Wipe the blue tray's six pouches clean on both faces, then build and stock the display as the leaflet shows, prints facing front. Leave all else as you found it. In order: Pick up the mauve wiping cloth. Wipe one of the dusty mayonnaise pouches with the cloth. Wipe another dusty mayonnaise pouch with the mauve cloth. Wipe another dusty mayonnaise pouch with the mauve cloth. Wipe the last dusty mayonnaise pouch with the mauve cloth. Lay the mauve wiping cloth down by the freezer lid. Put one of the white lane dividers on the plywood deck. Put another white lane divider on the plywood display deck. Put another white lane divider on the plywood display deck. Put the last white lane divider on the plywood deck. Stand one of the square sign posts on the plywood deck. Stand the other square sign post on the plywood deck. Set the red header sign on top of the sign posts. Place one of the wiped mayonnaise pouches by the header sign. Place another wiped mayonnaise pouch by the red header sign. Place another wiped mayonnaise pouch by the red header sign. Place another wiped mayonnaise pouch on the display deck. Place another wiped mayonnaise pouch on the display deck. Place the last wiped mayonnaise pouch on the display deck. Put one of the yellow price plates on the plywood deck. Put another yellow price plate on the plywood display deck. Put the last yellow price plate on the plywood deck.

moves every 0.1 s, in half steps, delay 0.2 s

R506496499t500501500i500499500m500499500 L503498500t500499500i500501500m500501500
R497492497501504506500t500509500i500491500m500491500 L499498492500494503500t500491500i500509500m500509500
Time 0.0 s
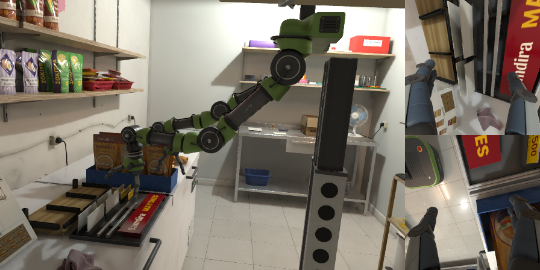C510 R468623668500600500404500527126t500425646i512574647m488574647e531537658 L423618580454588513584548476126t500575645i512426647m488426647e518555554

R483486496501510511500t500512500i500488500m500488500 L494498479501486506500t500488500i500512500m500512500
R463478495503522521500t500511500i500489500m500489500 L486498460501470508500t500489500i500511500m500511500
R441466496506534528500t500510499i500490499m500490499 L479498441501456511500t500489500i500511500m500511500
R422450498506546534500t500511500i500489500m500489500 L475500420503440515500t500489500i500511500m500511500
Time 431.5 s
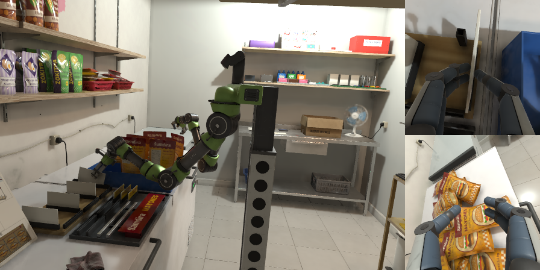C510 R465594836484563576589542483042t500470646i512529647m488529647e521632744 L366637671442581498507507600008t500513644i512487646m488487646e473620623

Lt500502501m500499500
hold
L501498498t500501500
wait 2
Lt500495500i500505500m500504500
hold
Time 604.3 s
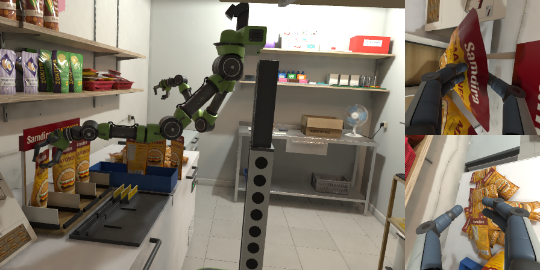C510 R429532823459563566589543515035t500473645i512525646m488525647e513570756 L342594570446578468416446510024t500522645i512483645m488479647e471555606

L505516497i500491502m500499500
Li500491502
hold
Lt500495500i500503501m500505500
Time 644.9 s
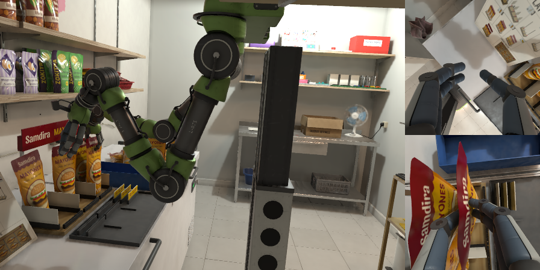C510 R373594648505593537599500488000t500491647i512501646m488504648e469557599 L405557479471593477438500579026t500522645i512479646m488479647e484575473

hold
hold
hold
R504488495
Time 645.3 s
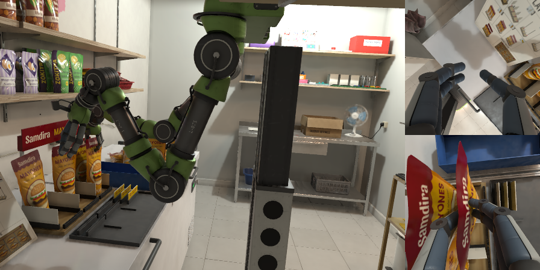C510 R373594648505593537599500488000t500491647i512501646m488504648e469558599 L405557479471593477438500579026t500522645i512479646m488479647e484575473

R504486493
hold
hold
hold
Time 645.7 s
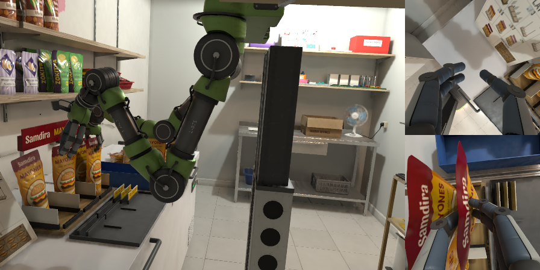C510 R373594648505593537599500488000t500491647i512501646m488504648e469558599 L405557479471593477438500579026t500522645i512479646m488479647e484575473

hold
hold
R503498497
R504502498
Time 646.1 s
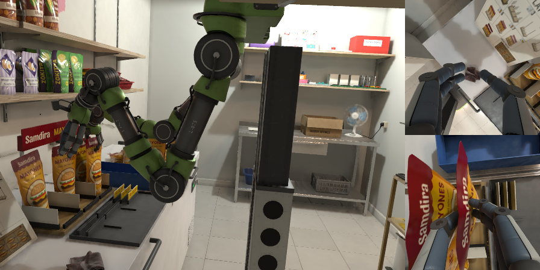C510 R373594648505593537599500488000t500491647i512501646m488504648e469558599 L405557479471593477438500579026t500522645i512479646m488479647e484575473

R504502498
hold
R504494495
hold
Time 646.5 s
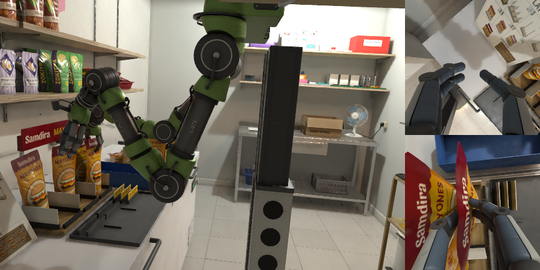C510 R373595648505593537599500488000t500491647i512501646m488504647e470558599 L405557479471593477438500579026t500522645i512479646m488479647e484575473

hold
R503492497
hold
R503496497
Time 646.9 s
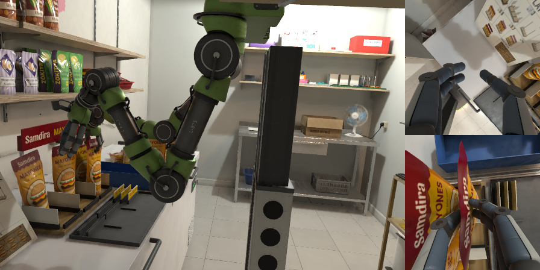C510 R373595648505593537599500488000t500491647i512501646m488504648e470558599 L405557479471593477438500579026t500522645i512479646m488479647e485575473

R503502497
R503504497
hold
hold
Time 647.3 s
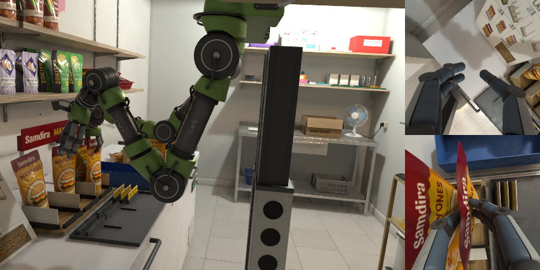C510 R373596648504593537599500488000t500491647i512501645m488504648e470558599 L405557479471593477438500579026t500522645i512479646m488479647e484575473

hold
hold
hold
R503502500t500519489i500490495m500485492
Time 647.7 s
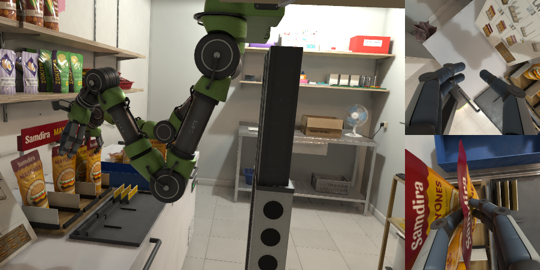C510 R373596648504593537599500488000t500491647i512501645m488505648e470558599 L405557479471593477438500579026t500522645i512479646m488479647e484575473

Rt500504495i500505499m500500496
Rt500488499i500519501m500515499
Rt500482500i500518501m500516499
Rt500480501i500522501m500520500
